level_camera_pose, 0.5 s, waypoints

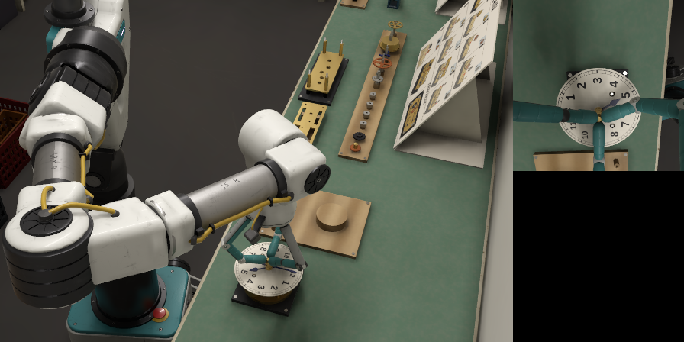R 24 934 756, 0 100 0, -64 0 77, 6, tips 0 -8 166, 9 6 166, -8 6 166. Camera 983, 0 68 73, 100 0 0
R506734439500600500436500577006t500500500i500500500m500500500

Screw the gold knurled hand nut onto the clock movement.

R506734439500600500544500590000t500505498i493496496m506496497
